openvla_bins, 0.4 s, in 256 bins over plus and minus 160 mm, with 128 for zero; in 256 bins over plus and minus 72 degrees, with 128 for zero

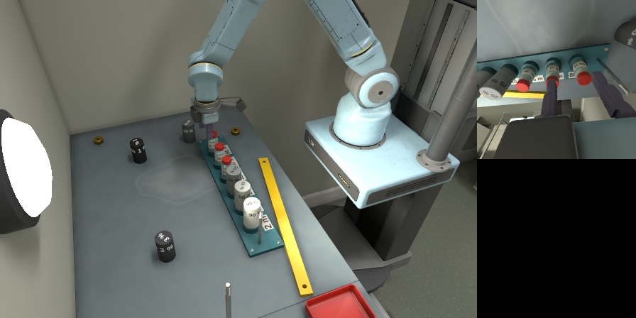R -83 -69 1013, -1 76 65, -42 -59 69, 50. Camera 736, 0 -76 -65

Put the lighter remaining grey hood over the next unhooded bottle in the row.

92 92 179 128 125 125 177
